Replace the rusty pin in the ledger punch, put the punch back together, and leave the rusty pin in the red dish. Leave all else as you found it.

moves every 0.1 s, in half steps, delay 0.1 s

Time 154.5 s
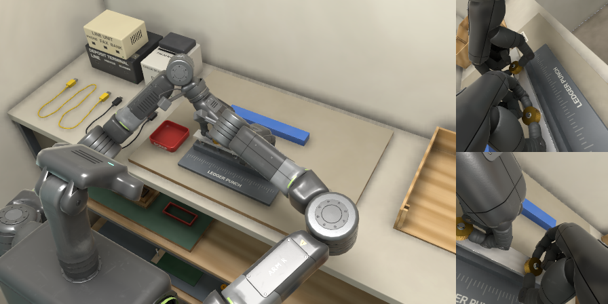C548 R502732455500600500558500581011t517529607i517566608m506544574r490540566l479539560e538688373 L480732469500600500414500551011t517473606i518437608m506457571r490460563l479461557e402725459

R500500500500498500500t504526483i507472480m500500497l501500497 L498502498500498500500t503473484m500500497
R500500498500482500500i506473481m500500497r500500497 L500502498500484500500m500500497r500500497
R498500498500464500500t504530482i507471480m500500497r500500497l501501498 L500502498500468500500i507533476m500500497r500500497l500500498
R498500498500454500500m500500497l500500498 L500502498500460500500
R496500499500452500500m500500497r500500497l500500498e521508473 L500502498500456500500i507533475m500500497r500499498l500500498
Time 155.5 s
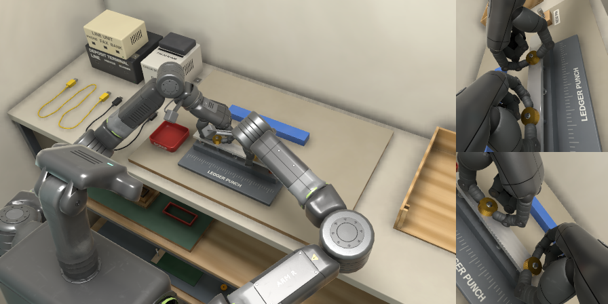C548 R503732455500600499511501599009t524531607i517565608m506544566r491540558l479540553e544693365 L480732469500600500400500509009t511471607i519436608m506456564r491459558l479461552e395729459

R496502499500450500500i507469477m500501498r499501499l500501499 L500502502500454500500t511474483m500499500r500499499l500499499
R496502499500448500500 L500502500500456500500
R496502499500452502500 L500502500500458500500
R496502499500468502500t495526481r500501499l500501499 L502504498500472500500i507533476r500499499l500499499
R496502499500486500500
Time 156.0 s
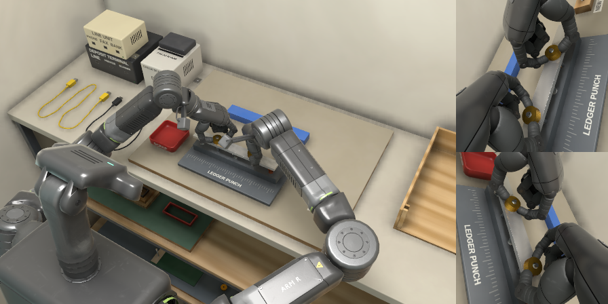C548 R503732455500600500467500594010t522530607i517565608m506545563r490541557l478541552e546698364 L479732470500600500405500470011t516471607i518436609m506455563r490458557l478459551e394730459

hold
hold
R500502500
L500500500
hold
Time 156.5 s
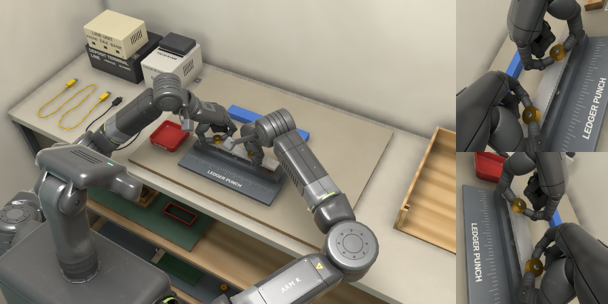C548 R502732455500600500464500593010t518530607i518566608m506545563r490542556l478542551e545698364 L479732470500600500405500467011t516471607i518436609m506455563r490458556l478458550e394730459

hold
hold
hold
L500500498
hold
hold
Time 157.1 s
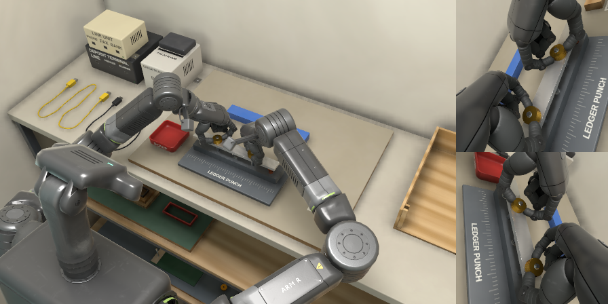C548 R502732455500600500464500593010t518530607i518566608m506545563r490542556l478542551e545698364 L479732470500600500405500468011t517471607i518436609m506455563r490458556l478458550e394730459

Rt500521488i504476486r500501500 L502502498t503480488i505525485
R500504500t500507497i501492497r500501500 L501506496t501494497i501508497
Rt500499500i500501500r500499500 L503506495t500501500i500499500
R502502500t500499500r500499500 L501504496t500502500
R502496500t500498500i499503500 L502496498t500502500i500498500
R500484498500502500500t500497500i500503500 L500486498t500503500i500497500
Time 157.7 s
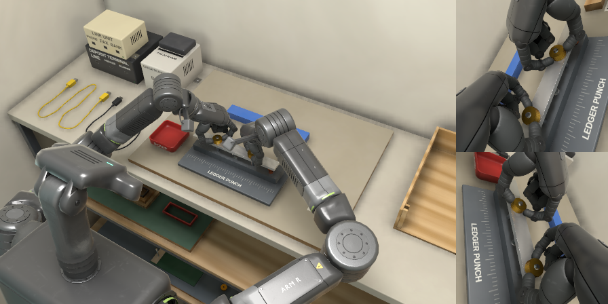C548 R503732455500600500464500593012t518528607i518566608m506545563r490542556l478542551e545698364 L480732469500600500405500467013t517473607i517435609m506455563r490458556l478458550e394730459

R499474496500514500500t499493500i499506500m500499502r500500502l500499501 L497474497t499507501i499493499m500501502r500501502l500501501
R500468492500524500500t498488500i498510499m500499506l500498504 L493468495t499512499i499489499m500501506r500501504l500501503
R503474485500520500500t496485505i497514506r500499506l501498506 L484474493t497514505i498486504r500503505l501502506
R503484479t497485511i498516514m500500506r500499504l500499503 L480486492t498514511i498484513m500500506r500501506l500501504
R503500479t499487515i499514516m500500506l500500502 L478498493t499513515i499485516m500500506
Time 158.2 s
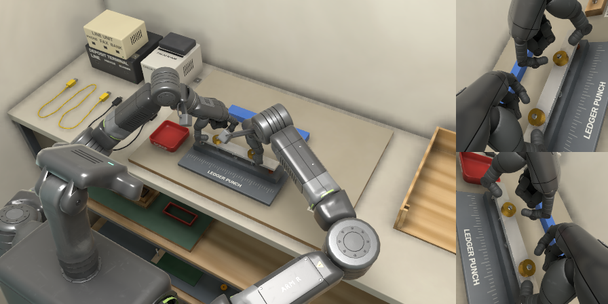C548 R503727453500600500475500597032t516514610i515580612m506544568r490541560l478540555e546695362 L478727469500600500405500468033t515486610i516421611m506456568r490460560l478460555e394727460

R503508479t501491512r500500502l500500502 L478508495t502508512r500499503l500500502
R495508468 L469508499t502505506r500500502
R489504457r500500502 L457504501t501501502r500500502
R493500452m500500501r500500502l500500501 L452500498t501501501r500500502l500500502
R505500456t500499500l500500501 L461500488t500501500
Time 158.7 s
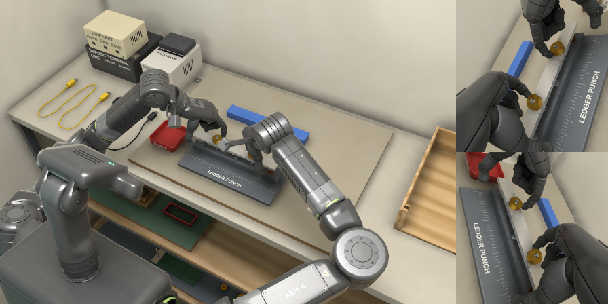C548 R503727447500600500476500597051t516503624i515595625m506544573r490541563l478540558e548695358 L472727468500600500405500467052t516497624i515406625m506456574r490460564l478460557e388729461

R521500465t499499500i500491502r500500502e515498464 L472500475t499501500i500509502
R536500478i498488502 L486500464i502512503l501501501
R545500498i497488501r500500502l501499501 L507500459t499500500i505512503
R545502517i494490500 L526500461i505512503
R532504534i493497499 L540504477i505505501
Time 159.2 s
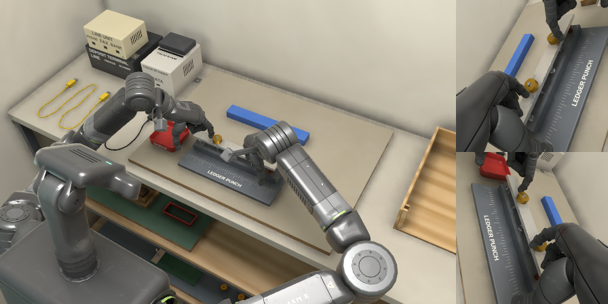C548 R506727441500600500474500596047t515502625i519585626m506544574r490541566l478539559e551696351 L465727464501600500406501466049t515498625i514413626m506456574r490460566l479461559e385730460

R502502538i496502500 L535502502i502499500
R476500530i499505500 L523498520i501496499
R465500516i501506500 L510498528i500493499
R460500497i503507500 L493500532i499490499
R461500480i504504500 L476500530i497491499
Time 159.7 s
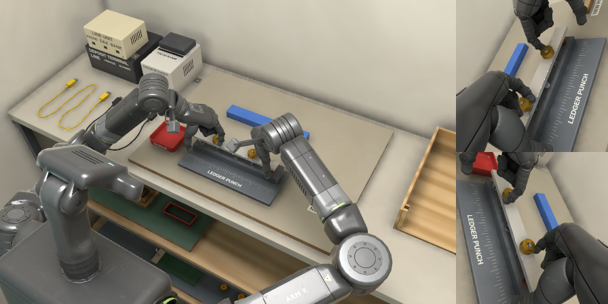C548 R507728448500600500476500597051t515502625i512592625m506544574r490541566l479539560e549696357 L473728465500600500405500469049t515498625i520413626m506456574r490460566l479461559e390729460

R476498464 L462500515i496497499
R496498456i504493501 L462498496i496504500
R518498461i502490501e514494462 L470498478i497510502
R534498476i499487502e511498469 L482498467i499515503
R542498497i497487501 L502498461i503518504
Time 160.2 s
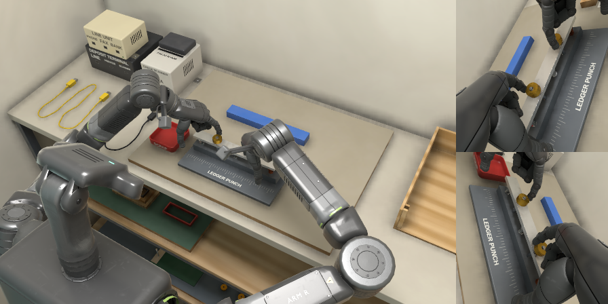C548 R503727442500600500474500597053t515502625i521597625m506544574r490541566l479539560e551695352 L466727467500600500406501466057t515498625i510395622m506456574r490460566l479461559e384730461

R542500515i494491501 L522502460i505519503
R534504531i493496500 L540504469i505513502
R509504539i495504500 L540504497
R478500531i497505499 L523498520i502498500
R463498516i499507499 L507500529i501495500
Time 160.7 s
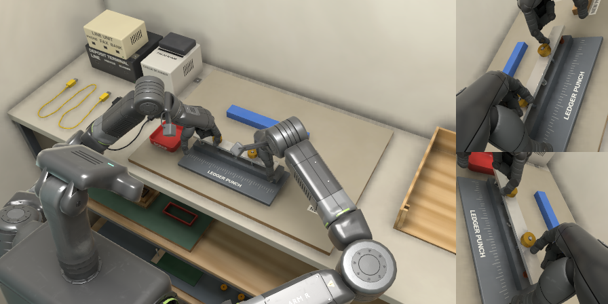C548 R510727447499600500475500597047t515502625i515584626m506544574r490541566l479539559e549696356 L472727462500600500405500467045t515498625i517420626m506456574r490460566l479461559e390729460

R458498495i500508499 L491500533i499490500
R458498479i502506500 L476500532i498488500
R474498465i504499501 L462500521i496493499
R494496456i505493502 L459500499i496502500
R518498461i503489502 L469498478i497509501
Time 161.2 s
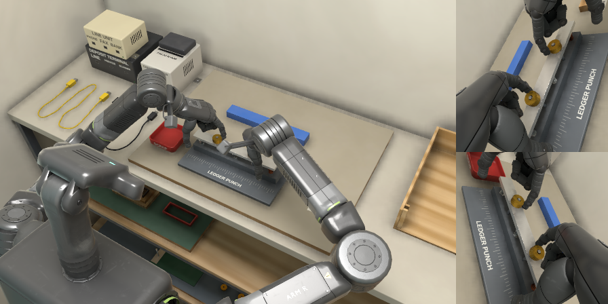C548 R503727445500600500476500597056t515502625i515602623m506544574r490541566l479539559e550695355 L469727468500600500405500468056t515498625i517397624m506456574r490460566l479461559e386729461

R535498474i500485502 L482498465i498515502
R542500497i498485502e506496482 L501498459i502519503
R544500515i495487501e500498500 L521500458i504519503
R536502531500506498500e492498520 L538504469i504513502
R519506539i492501500 L539504500i503502501
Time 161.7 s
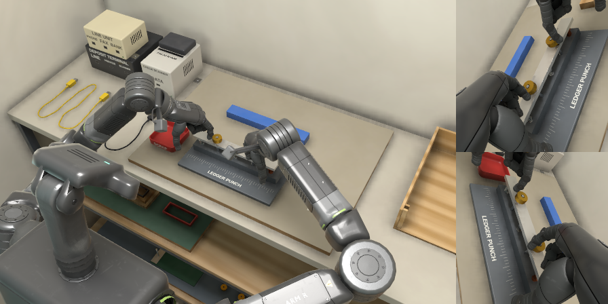C548 R506726442500600500472500596046t515502625i523583626m506544574r490541566l479539559e551695352 L466726463501600500406501465048t515498625i513414625m506456574r490460566l479461559e385730460

R481502533i495505500 L523500521i502497500
R463498516i496507500 L507498529i500493500
R458498495i498510499 L490500531i498490500
R458498479i500507499 L476500532i498489499
R471498463i502499500 L461500517i497496499
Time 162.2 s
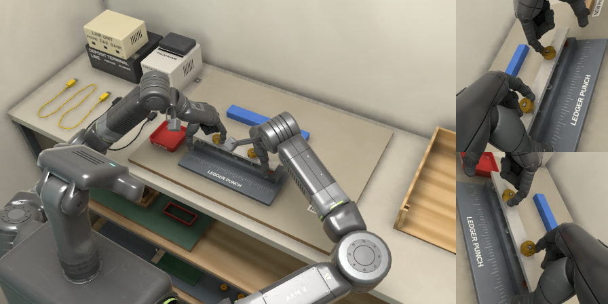C548 R505727447500600500477500597053t515502625i511596624m506544574r490541566l479539559e549695357 L473727466500600500405500469051t515498625i518408626m506456574r490460566l479461559e389729461

R492496457i503493501 L458498497i497502500
R518498461i503489502 L469498478i496509501
R535498472i501484503 L482498465i499514503
R546500494i498482502 L502498461i503516503
R546500514i495483502 L522498460i504515503
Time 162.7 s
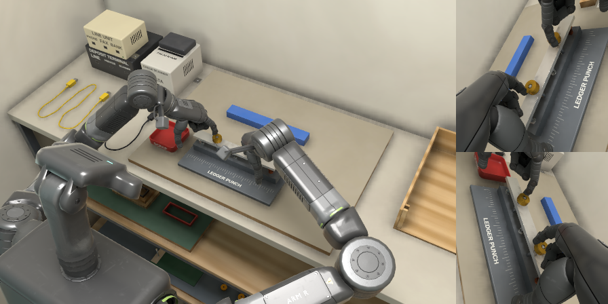C548 R504726441500600500473500596053t515502625i522597625m506544574r490541566l479539559e551696352 L465727467500600501407501464055t515498625i511401623m506456574r490460566l479461559e384730461

R535504529i492490500e493496516 L540500467i505514502
R510504535i495503500e488490527 L540504495
R480500531i499506500 L523502520i501497500
R465498516i500508500 L507500529i500495500
R460498495i502508499 L490500531i499494500
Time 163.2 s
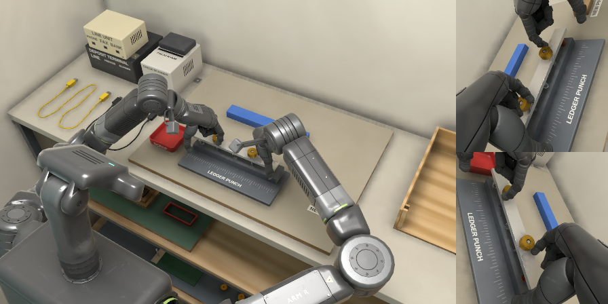C548 R509727447500600500476500597047t515502625i513584626m506544574r490541566l479539559e549695356 L473727463500600500405500468046t515498625i517417626m506456574r490460566l479461559e390729460

R462498476i503503500 L473500526i498498499
R480498464i503498500 L463500510
R501498457i501495501 L463500492i499507500
R523500464i500494501 L472500474
R538498475i498494501 L484500463i503510502
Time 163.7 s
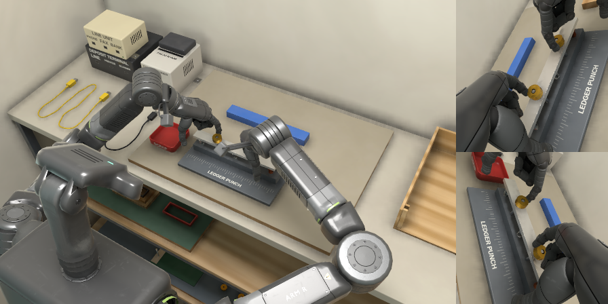C548 R502727442500600500475500597052t515502625i518595625m506544574r490541566l479539559e550695353 L467727468501600500406501466053t515498625i512404624m506456574r490460566l479461559e384729461

R543488490i498497500 L497488460
R538480506i496501499 L509480467
R503482534i498501500 L533482499i500497500
R473490561i499502500 L555492527i500496500
R460500570e466484569 L566498541
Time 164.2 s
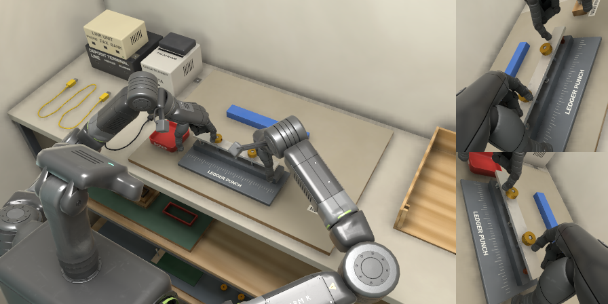C548 R508723445500600500475500597050t515502625i515590626m506544574r490541566l479539559e549694356 L470724463500600500405500467049t515498625i515412626m506456574r490460566l479461559e390727461

R466502561e468486558 L557500536
R479498535e481494533 L535498521
hold
hold
L498500498
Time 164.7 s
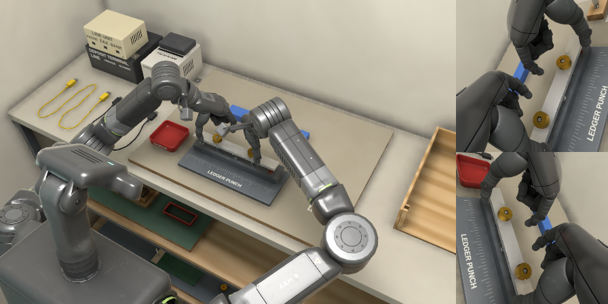C548 R503724455500600500476500597050t515502625i515591626m506544574r490541566l479539559e544692364 L480724469500600500405500468050t515498625i515409626m506456574r490460566l479461559e397724460

hold
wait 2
Lt500501500i500497500
Lt500506500i500493500
Lt500511500i500488499
Lt500512499i500489498
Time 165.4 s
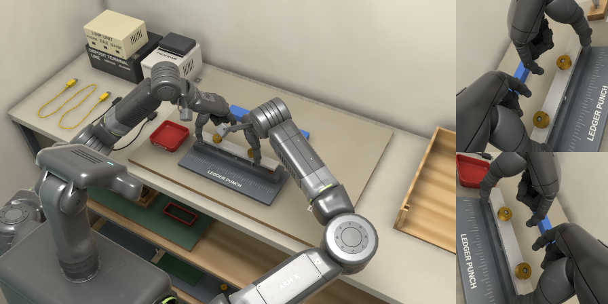C548 R503724455500600500476500597050t515502625i515591626m506544574r490541566l479539559e544692364 L480724469500600500405500467060t515504625i515402626m506456574r490460566l479461559e396725460

Lt500509498i500493498
Lt500504499
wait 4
Rt500498500i500504500
Rt500493500i500509500
Rt500488499i500512498
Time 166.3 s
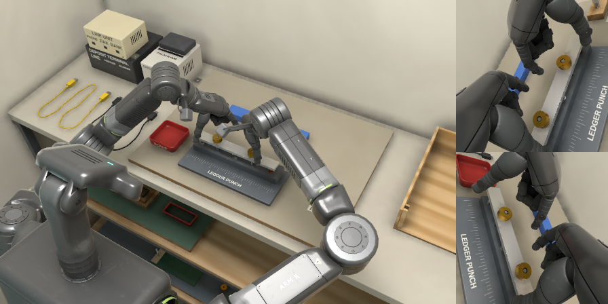C548 R503724455500600500476500597055t515500625i515596626m506544574r490541566l479539559e544692364 L480724469500600500405500467072t515512623i515395624m506456574r490460566l479461559e396725460

Rt500488499i500510498
hold
hold
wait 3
R500502498t500508502i500498501 L500502498t500496501i500508502
R500506500t500513502i500493502 L500506498t500491502i500514502
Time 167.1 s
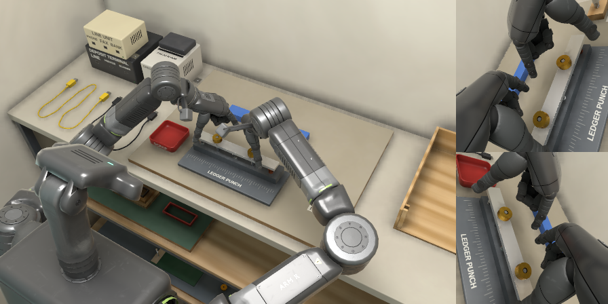C548 R503724455500600500476500597071t515488623i515605624m506544574r490541566l479539559e544692364 L480724469500600500405500467072t515512623i515395624m506456574r490460566l479461559e396725460

R500510500t500517501i500489501 L500510498t500487501i500517501
R498510500i500488501 L500510500t500488501i500512500
R498510498t500510500i500489500 L500510500i500511500
R498510498t500511500i500488500 L498510498t500496499i500512500
R500508498t500514500i500489500 L498508498t500498498i500512500
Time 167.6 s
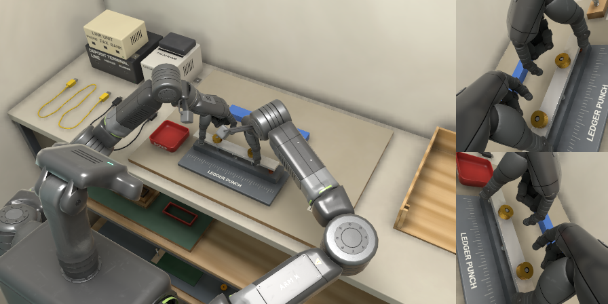C548 R503726456500600500476500597044t515508624i515590626m506544574r490541566l479539559e545694364 L480726470500600500405500467045t515496626i515416625m506456574r490460566l479461559e396726460

R500504498t500513500i500489500 L500504498t500493499i500512500
Rt500510500i500488500 Lt500490500i500512500
Rt500508500i500488500 Lt500489500i500512500
Rt500509500i500487500 Lt500489500i500511500
Rt500510500i500487500 Lt500490500i500506500
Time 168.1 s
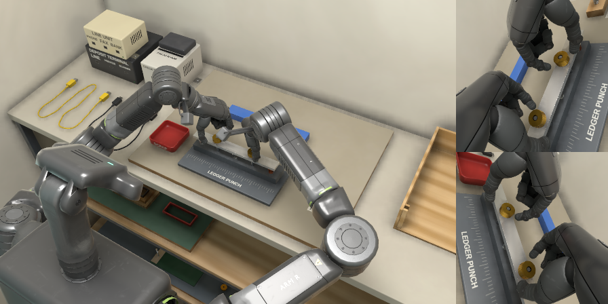C548 R503727455500600500476500597018t515524625i515571626m506544574r490541566l479539559e545694364 L480727470500600500405500467026t515486625i515435626m506456574r490460566l479461559e396727460

Rt500502499i500496499 Lt500489500i500502500
Rt501506498i501493498m500500498r500500498l500500499 Lt500489500
Rt501511496i502489496m500500497r500500497l500500497 L498500498t500488500
Rt501514496i502488496l501500497 Lt500498499i501507498
Rt501514496i502487496m500500497r500500497 Lt501495498i502513497m500500498r500500498l500499498
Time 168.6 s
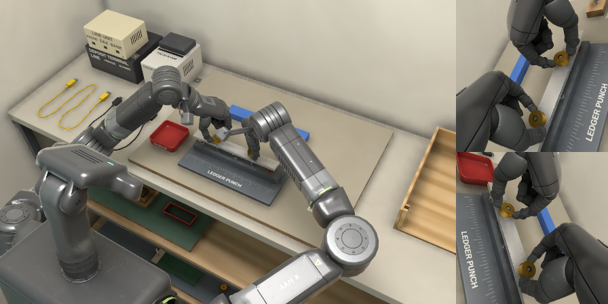C548 R503727455500600500476500597010t515529624i515565625m506544573r490541565l479539558e545694364 L480727470500600500405500467012t515473625i515436626m506456574r490460566l479461559e396726460

Rm500500497r500500497l501501497 Lt501491496i503518494m500500497r500500497l501500497
R498496498m500500497 L498496498t501488497m500500497
R498490498m500500497r499500497 L497490497t501486496i503517494m500500497r500500497l501500498
R498482498m500500497r499500497l500500498 L497482497m500500497r500500497l500500498
R498476498 L497476497m500500497l500500498
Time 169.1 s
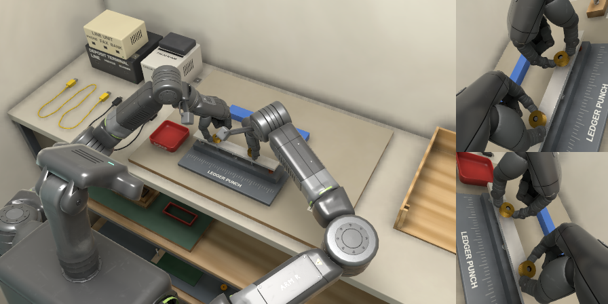C548 R503726456500600500476500597010t515529624i515564625m507544568r490540560l479540554e545693364 L480726470500600500405500467011t515474624i516439626m506456570r490460562l479461556e396726460

R498470498m500500497r500501497l500500498 L498470498i502517495m500500497r500500497l500500498
R500468498 L498468498
R500478498m500500497l500501499 L498476498i502516495m500500497r500500497l500499498
L500490498
Rm500501498r500501499l500501499 Lm500500497r499499498l500499498
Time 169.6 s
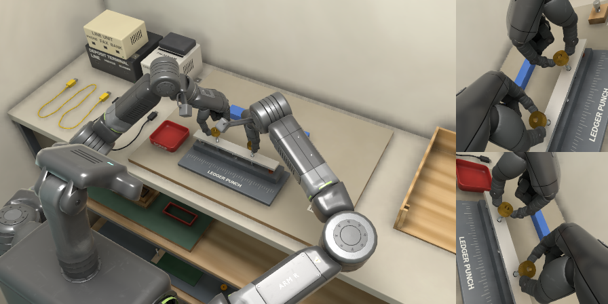C548 R503720455500600500476500597010t515529624i515564625m507544564r490541557l479540552e544691365 L480720469500600500405500467012t515475624i515440626m507456566r491460559l479460553e397722461

hold
hold
R517500529 L517500529t502486497m500499499r500499499l500499499
R536502560 L534502562
R551512583e468508548 L548512586
